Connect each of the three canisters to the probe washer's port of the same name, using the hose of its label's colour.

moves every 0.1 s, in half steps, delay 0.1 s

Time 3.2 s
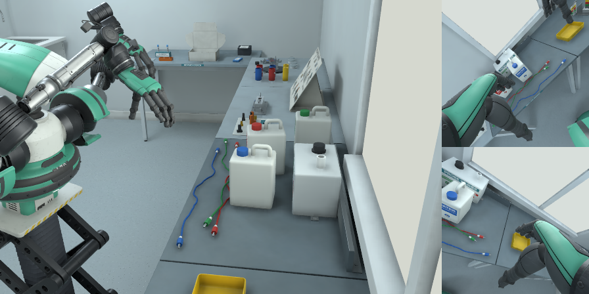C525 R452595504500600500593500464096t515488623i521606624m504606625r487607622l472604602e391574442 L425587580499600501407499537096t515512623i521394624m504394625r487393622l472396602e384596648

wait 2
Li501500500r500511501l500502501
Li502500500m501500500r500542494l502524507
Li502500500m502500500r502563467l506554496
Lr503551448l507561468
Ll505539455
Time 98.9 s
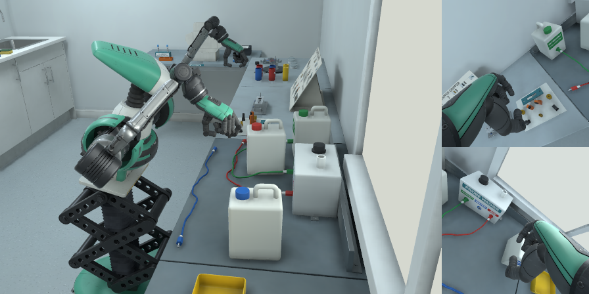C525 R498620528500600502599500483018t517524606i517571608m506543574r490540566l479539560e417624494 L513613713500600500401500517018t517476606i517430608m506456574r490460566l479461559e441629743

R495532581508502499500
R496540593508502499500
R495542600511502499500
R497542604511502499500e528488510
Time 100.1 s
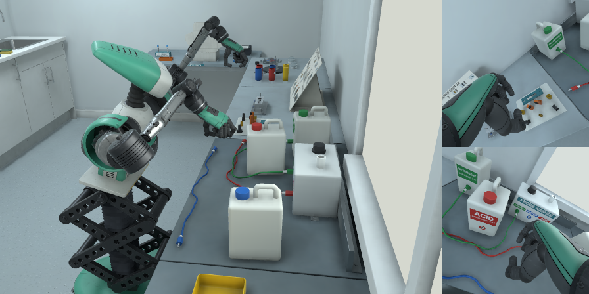C525 R495647590503597523598503478018t517524606i517571608m506543574r490540566l479539560e440616505 L513613713500600501401500517018t517476606i517430608m506456574r490460566l479461559e441629743

R481542601510502498500
R478544601511502499500
R478546601511504499500
R477546600511504499500
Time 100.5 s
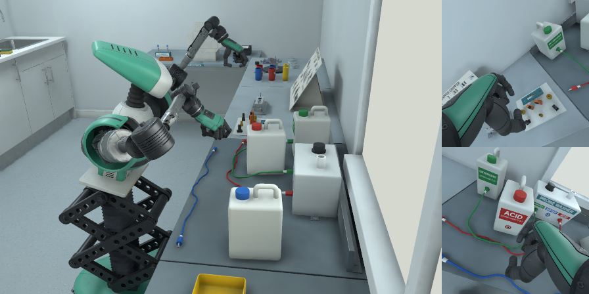C525 R490656611504595530597503476018t517524606i517571608m506543574r490540566l479539560e454613518 L513613713500600501401500517018t517476606i517430608m506456574r490460566l479461559e441629743

R477546600511502499500e558486584
R478548599511502499500e554492589
R481550598510502498500
R482556597510502498500
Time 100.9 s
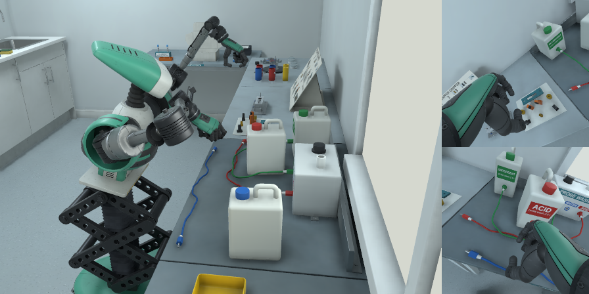C525 R486667632505593536597504475018t517524606i517571608m506543574r490540566l479539560e466612537 L513613713500600501401500517018t517476606i517430608m506457574r490460566l479461559e441629743

R486558592511502499500
R490558578511502499500
R497554560510502498500
R504544539510502498500
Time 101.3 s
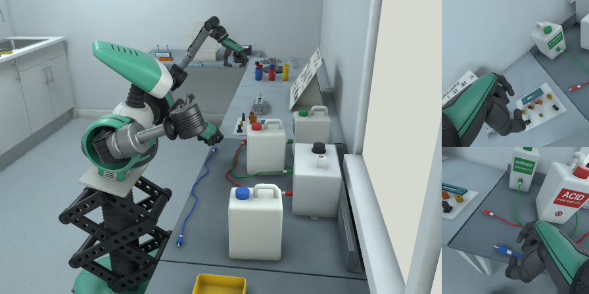C525 R484679649507591542596505474018t517524606i517571608m506543574r490540566l479539560e473616554 L513613713500600500401500517018t517476606i517430608m506456574r490460566l479461559e441629743

R508536522508502499500
R506520508
hold
hold
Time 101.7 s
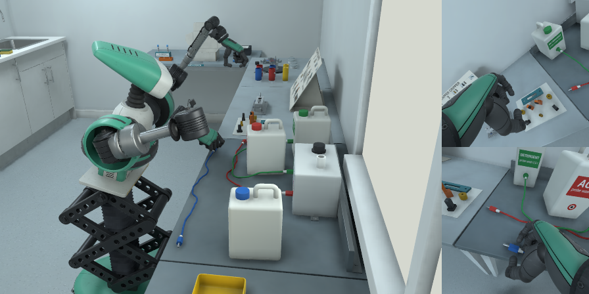C525 R485684652508589545596506473018t517524606i517571608m506543574r490540566l479539560e475619557 L513613713500600500401500517018t517476606i517430608m506456574r490460566l479461559e441629743

hold
hold
R507516501t500502500i500497500
R512530502498498499500i500497499
R512532502t500508498i501493497m500500498r500501498l500501498
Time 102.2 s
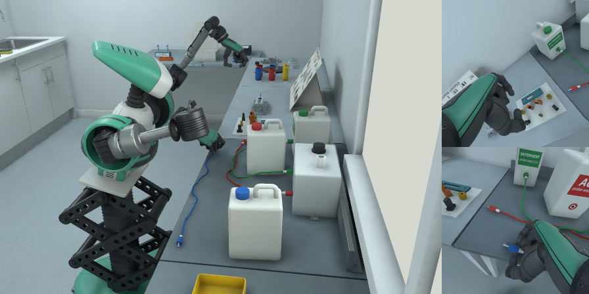C525 R486687652508589545596505473016t517525606i517568608m506543574r490540566l479539560e475621557 L513613713500600500401500517018t517476606i517430608m506457574r490460566l479461559e441629743

R510522498t500501500i500499500m499500500r499500500l500501500
R504514498t501505499i501495499m500500498r500500499l500500499
R501506498t500497501i499502502m500500501r500500501l500500501
R500502500r500500501
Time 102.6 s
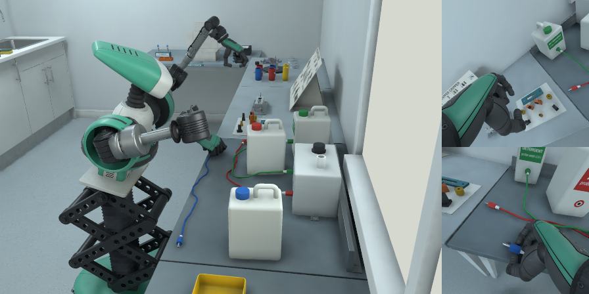C525 R488690652508589545596505474011t517529606i518565607m506543573r490540565l479539559e476622557 L513613713500600500401500517018t517476606i517430608m506456574r490460566l479461559e441629743

Rm500500503l500500501
R500502500i500502501
Ri499502500
Rm500501502
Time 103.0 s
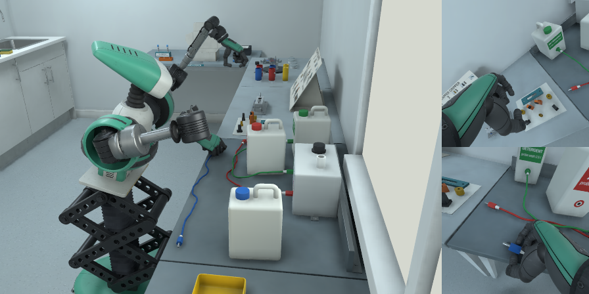C525 R488690652508589545596505474013t517526606i517567607m506543574r490540566l478539560e476622557 L513613713500600500401500517018t517476606i517430608m506456574r490460566l479461559e441629743

Rt501502500i500498500
R500500500t501505500i501496501m500501501
R500498500
Ri500495500
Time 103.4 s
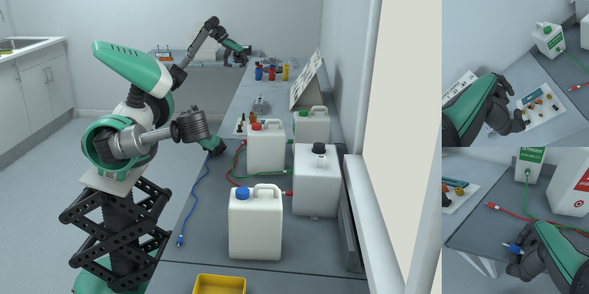C525 R488690652508589545596505474008t518530606i518564608m506544574r490540566l478539560e476622557 L513613713500600500401500517018t517476606i517430608m506456574r490460566l479461559e441629743

Rt500502500i500495500
Ri501495500
R500498500t500502499i501496498
R500496500t501512493i502488492m500500497r500500497l501500498
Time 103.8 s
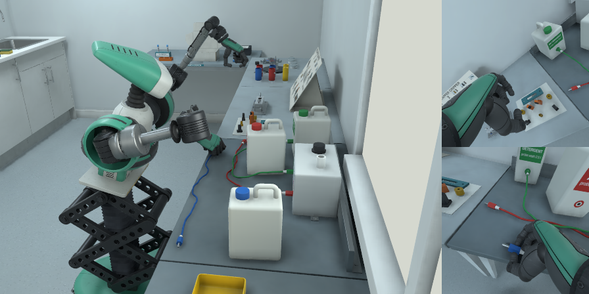C525 R488690652508589545596505474006t518531607i519560608m506544574r490540566l478539560e475622557 L513613713500600500401500517018t517476606i517430608m506456574r490460566l479461559e441629743

R500490500t503522487i504481486
R500480500t503523486i505480486m500500497r500500497l501500497
R500470500t503523487i504480488m500500497r500500497l501500497
R498462499t502518490i503483491m500500497r500500497
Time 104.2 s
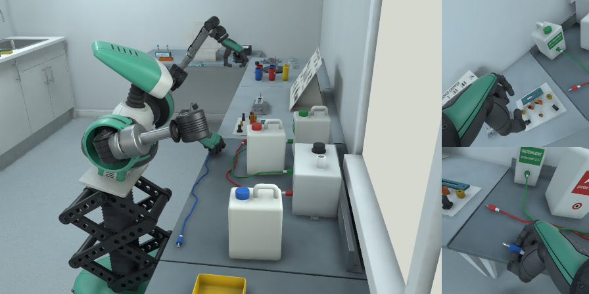C525 R488686652508589545596505474003t518534605i519558606m507544570r490540563l479539557e475620556 L513613713500600500401500517018t517476606i517430608m506456574r490460566l479461559e441629743

R498458499t501514493i502487494m500500497r500500497l500500498
R500464500t501510495i502490496m500500497r500500497l500500498
R499474502i499490495m500500497l500500498
R499486502t503511494m500500497r500501497l500501498
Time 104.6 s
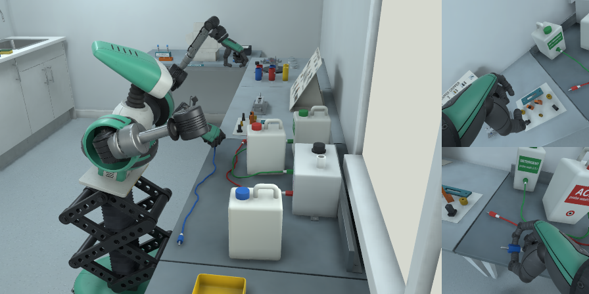C525 R488679652508589545596505474003t516534606i522558607m507544566r490540559l479539554e474618555 L513613713500600500401500517018t517476606i517430608m506457574r490460566l479461559e441629743

hold
Rm500500497l500501498
hold
R500498497m500501498r500501499l500501499
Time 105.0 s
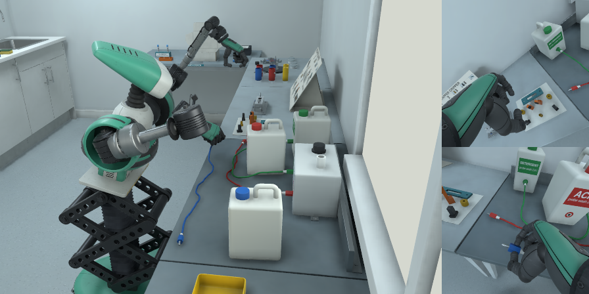C525 R488678652508589545596505474003t518533606i519558607m507544563r490541557l478541551e474617555 L513613713500600500401500517018t517476606i517430608m506456574r490460566l479461559e441629743

R503484484502510501500
R507472470502520504500
R513472443502528507500t503511493r499502499
R517480423502532507500
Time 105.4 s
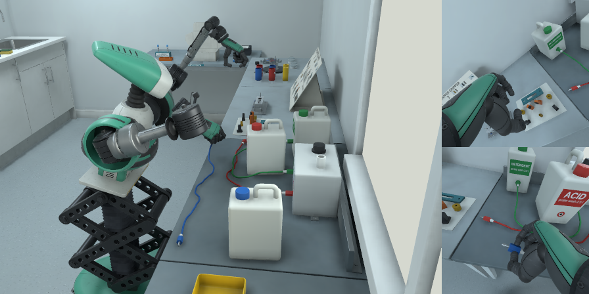C525 R490674644511589544591508460003t518533606i519558607m507545562r490542556l478541551e473616551 L513613713500600500401500517018t517476606i517430608m506457574r490460566l479461559e441629743

R522488404502536507500
R523494397502536507500t502514492i502488494e475496430
R523500394502536507500t501516490i502485492
R520502394502536507500t502519489i502483490
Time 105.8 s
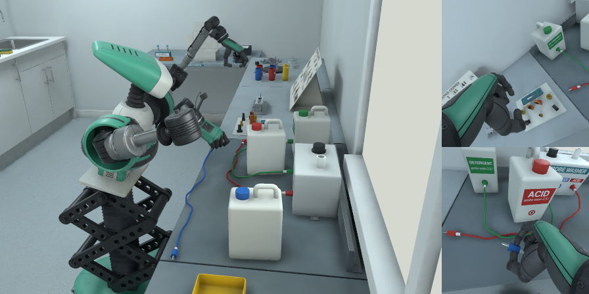C525 R494672626518589543580513441003t519534606i522558607m507545562r490543556l478541551e468615536 L513613713500600500401500517018t517476606i517430608m506457574r490460566l479461559e441629743

R518504393504536508500t503521487i500481488
R517502392504536508500t504523485i504479486
R520502392503536505500t503524484
R521502393503536505500i505479485
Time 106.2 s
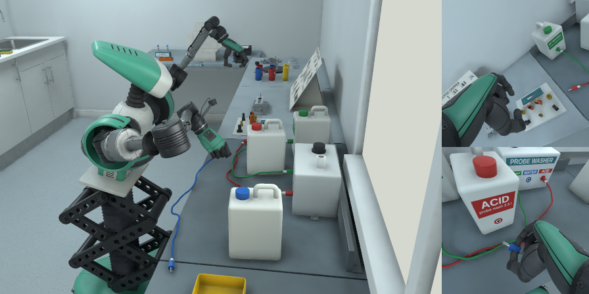C525 R498673603524588540561518423003t519534606i518558607m507545562r490543556l478541551e459619520 L513613713500600500401500517018t517476606i517430608m506456574r490460566l479461559e441629743

R527502395503536505500e452512439
R534502399506536505500t502522486i504480487e451512449
R548502405505536504500t502518489i504483490l500501499
R559502413505536504500t501514492i502487493m500501499r500501499
